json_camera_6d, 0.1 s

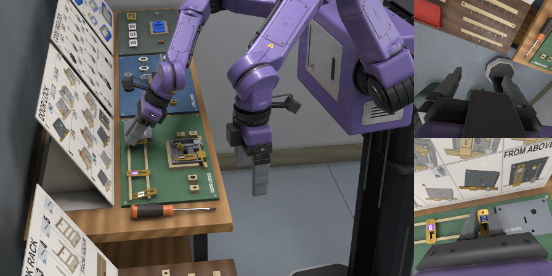R -205 -3 1876, -53 76 38, -11 -51 85, 25. L 85 70 1341, 2 86 51, -27 -49 83, 94. Base. Camera 993, -1 -86 -51
{"right": {"position": [-0.205, -0.003, 1.876], "rotation": [-0.839, -0.415, -0.353, -0.109, -0.508, 0.855], "gripper": 0.025}, "left": {"position": [0.085, 0.070, 1.341], "rotation": [-0.963, 0.150, -0.222, -0.268, -0.491, 0.829], "gripper": 0.094}, "base": [0.000, 0.000, 0.000]}

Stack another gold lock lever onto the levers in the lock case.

{"right": {"position": [-0.175, -0.020, 1.849], "rotation": [-0.839, -0.413, -0.353, -0.109, -0.509, 0.854], "gripper": 0.000}, "left": {"position": [0.086, 0.070, 1.341], "rotation": [-0.963, 0.150, -0.223, -0.268, -0.491, 0.829], "gripper": 0.094}, "base": [0.000, 0.000, 0.000]}
